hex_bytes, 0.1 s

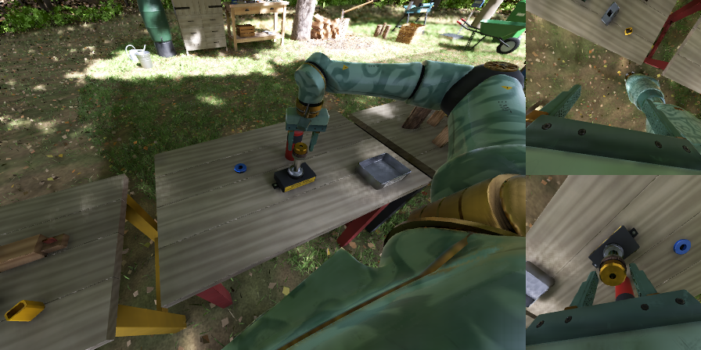R 122 364 441, 1 100 0, -100 1 8, 56. L -534 85 -151, 0 100 0, 83 0 56, 110. Base. Head -34 49. Camera 531, 0 75 66, 100 0 0

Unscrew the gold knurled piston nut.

800800800800809AD27D7800800800800800800000800800800800800
